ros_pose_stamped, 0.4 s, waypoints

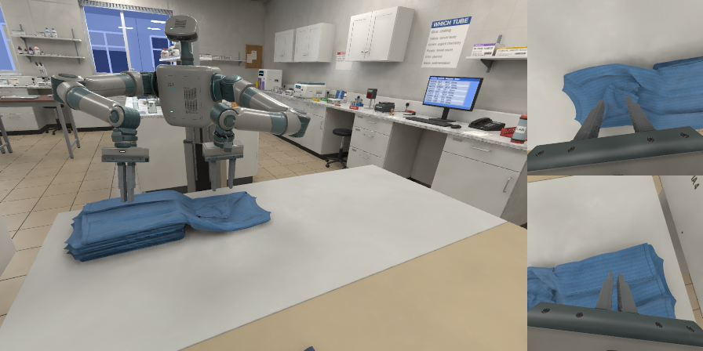R 705 70 150, 30 8 -95, 24 -97 0, 10. L 555 342 161, -14 -10 -99, 58 -82 0, 50. Base. Camera 1359 625 555, -91 -15 -38, -18 98 4
right_pose: {position: {x: 0.7055, y: 0.0704, z: 0.1501}, orientation: {x: -0.980, y: -0.121, z: -0.154, w: 0.019}}
right_gripper: {position: 0.0101}
left_pose: {position: {x: 0.5553, y: 0.3417, z: 0.1607}, orientation: {x: 0.950, y: 0.302, z: -0.080, w: 0.026}}
left_gripper: {position: 0.0504}
base: {forward: 0.0000, left: 0.0000, turn_left: 0.000}

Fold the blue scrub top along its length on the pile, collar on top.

right_pose: {position: {x: 0.8079, y: 0.0332, z: 0.1134}, orientation: {x: -0.980, y: -0.048, z: -0.192, w: 0.012}}
right_gripper: {position: 0.0071}
left_pose: {position: {x: 0.5553, y: 0.3418, z: 0.1606}, orientation: {x: 0.950, y: 0.302, z: -0.081, w: 0.026}}
base: {forward: -0.0001, left: 0.0001, turn_left: 0.000}
